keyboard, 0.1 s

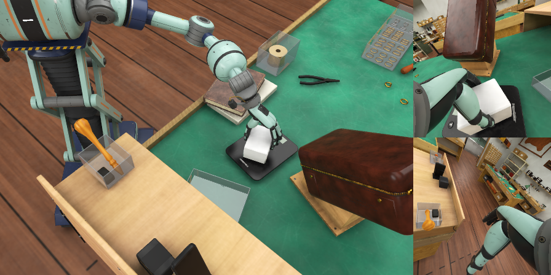R -506 589 630, 0 100 0, 6 0 -100, 96, tips 15 -12 123, 21 106 124, 4 106 125, -13 107 122. L 188 944 687, -10 97 -23, -93 -1 36, 74, tips 15 -3 125, 21 -92 125, 4 -92 125, -12 -92 121. Camera 1895, 1 80 60, 100 -1 0

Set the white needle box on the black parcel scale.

L> f1 x15
